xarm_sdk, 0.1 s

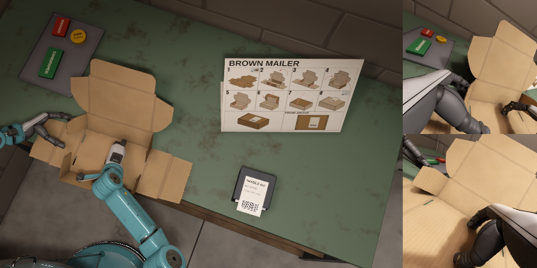R 513 45 838, 2 24 -97, 100 5 3, 63, tips 15 8 124, 21 84 125, 4 87 124. L 527 212 899, 5 -90 -43, -93 -20 30, 88, tips 15 4 124, 21 -100 125, 4 -98 125. Base. Camera 324 -338 2173, 27 10 -96, 36 -93 0
right.set_servo_cartesian([513.3, 44.7, 838.4, 178.0, -13.9, 93.5])
right.set_gripper_position(554)
right.move_thumb(14.7, 8.1, 123.7)
right.move_index(20.8, 84.1, 125.4)
right.move_middle(4.3, 87.2, 124.4)
left.set_servo_cartesian([527.3, 212.1, 899.2, 144.6, -58.5, -46.9])
left.set_gripper_position(781)
left.move_thumb(14.8, 4.1, 124.2)
left.move_index(20.7, -100.2, 125.0)
left.move_middle(4.0, -97.8, 125.2)
base.move(0.0, 0.0, 0.0)

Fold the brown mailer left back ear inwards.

right.set_servo_cartesian([509.9, 43.2, 822.0, 178.6, -13.7, 93.1])
right.set_gripper_position(535)
right.move_thumb(14.9, 9.7, 124.1)
right.move_index(20.8, 84.4, 125.4)
right.move_middle(4.5, 84.2, 124.8)
left.set_servo_cartesian([523.8, 175.9, 905.5, 148.8, -56.6, -51.9])
left.set_gripper_position(814)
left.move_thumb(14.8, 5.1, 124.2)
left.move_index(20.7, -101.2, 125.0)
left.move_middle(4.0, -98.8, 125.2)
base.move(0.0, -0.1, 0.0)
